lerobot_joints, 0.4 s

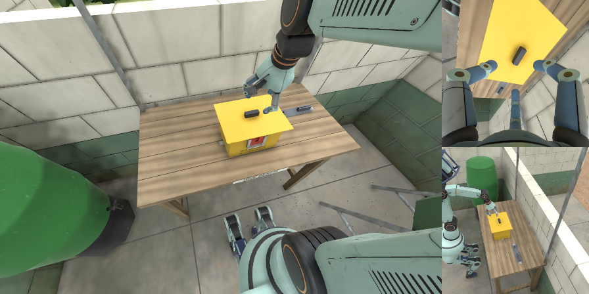R joints 5 -15 110 1 57 -4, 392 -34 286, 29 -3 -96, 96 -2 29, 70, tips 0 -43 146, 37 21 146, -37 22 147. Torso joints 146. Base. Camera 51 193 602, 52 -14 -84, -25 -97 0
{"j1.pos": 5.4, "j2.pos": -14.9, "j3.pos": 110.0, "j4.pos": 1.3, "j5.pos": 56.5, "j6.pos": -4.1, "grip.pos": 49, "thumb_x.pos": 0.0, "thumb_y.pos": -43.1, "thumb_z.pos": 146.2, "index_x.pos": 37.0, "index_y.pos": 21.5, "index_z.pos": 146.5, "middle_x.pos": -37.1, "middle_y.pos": 21.5, "middle_z.pos": 146.6, "t1.pos": 146.1, "forward.pos": 0.0, "left.pos": 0.0, "turn_left.pos": 0.0}

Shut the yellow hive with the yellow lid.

{"done": true}
